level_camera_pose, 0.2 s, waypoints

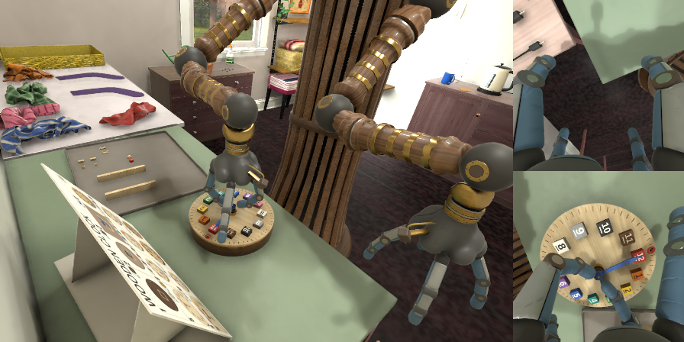R -13 531 633, 0 100 0, -99 0 12, 21, tips 0 -21 163, 143 0 160, 0 20 162, -144 0 159. L 412 497 406, 0 100 0, -87 0 50, 195, tips 0 110 179, 110 0 179, 0 -110 179, -110 0 179. Base. Camera 603, 6 54 84, 99 -10 0
R497633408500600500401500512021t500500500i500500500m500500500r500500500 L603624352500600500413500550195t500500500i500500500m500500500r500500500 B500500500

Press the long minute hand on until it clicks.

R497632408500600500401500512021i501500499r498500499
